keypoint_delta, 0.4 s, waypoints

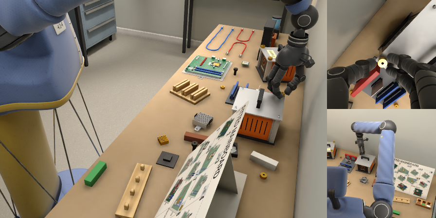R 437 525 873, 0 100 0, -96 0 -27, 19, tips 0 -22 176, 15 20 177, -15 20 178. Base. Camera 662, 0 57 82, 100 -1 0

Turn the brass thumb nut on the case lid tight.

R499499501478501520522501480t500501500i500499500m500500500 B500500500
